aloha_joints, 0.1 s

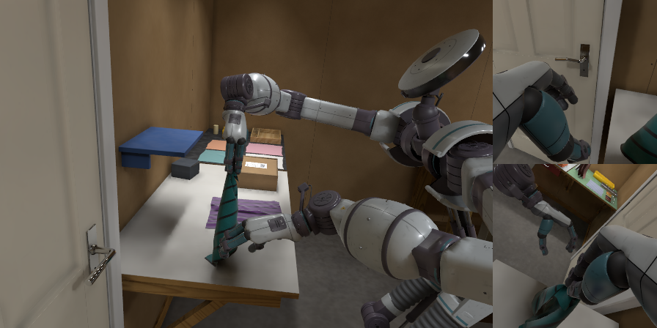R joints 121 24 -80 91 109 -67 -23, 696 128 1169, 0 0 -100, 2 100 0, 0, tips 20 50 153, 30 60 154, 5 61 154. L joints 100 81 -89 136 16 -61 123, 657 311 1013, 50 -33 -80, -78 -58 -25, 71, tips 21 -12 153, 30 -104 154, 6 -103 155. Torso joints 452. Base. Camera 620 1102 1509, 4 -95 -32, -100 -7 7
[1.741, 1.406, -1.558, 2.375, 0.272, -1.069, 2.141, 0.59, 0.021, -0.012, 0.153, 0.030, -0.104, 0.154, 0.006, -0.103, 0.155, 2.108, 0.419, -1.400, 1.582, 1.895, -1.174, -0.397, 0.00, 0.020, 0.050, 0.153, 0.030, 0.060, 0.154, 0.005, 0.061, 0.154, 0.452, 0.000, 0.000, 0.000]

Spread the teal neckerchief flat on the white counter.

[1.689, 1.389, -1.554, 2.398, 0.194, -1.108, 2.328, 0.60, 0.021, -0.012, 0.153, 0.030, -0.104, 0.155, 0.006, -0.103, 0.154, 2.112, 0.403, -1.390, 1.536, 1.902, -1.194, -0.424, 0.00, 0.025, 0.080, 0.140, 0.029, 0.042, 0.145, 0.007, 0.051, 0.149, 0.452, 0.000, 0.000, 0.000]
